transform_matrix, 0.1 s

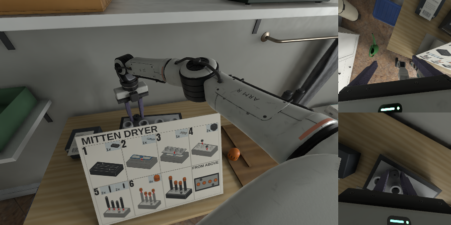R 641 -175 93, 0 0 -100, -5 -100 0, 41. L 381 259 276, 0 0 -100, 20 -98 0, 128. Base. Head -32 42. Camera 141 -44 568, 63 -39 -67, -53 -85 0
right matrix: 0.999 -0.054 -0.004 0.641 -0.054 -0.999 0.003 -0.175 -0.004 -0.003 -1.000 0.093; gripper: 0.041
left matrix: 0.980 0.198 -0.001 0.381 0.198 -0.980 0.001 0.259 -0.001 -0.001 -1.000 0.276; gripper: 0.128
base: 0.000 0.000 0.000
head: -0.559 0.734

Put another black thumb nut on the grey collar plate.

right matrix: 0.911 0.413 -0.005 0.643 0.413 -0.911 0.001 -0.175 -0.004 -0.003 -1.000 0.094
left matrix: 0.980 0.198 -0.001 0.381 0.198 -0.980 0.001 0.260 -0.001 -0.001 -1.000 0.275
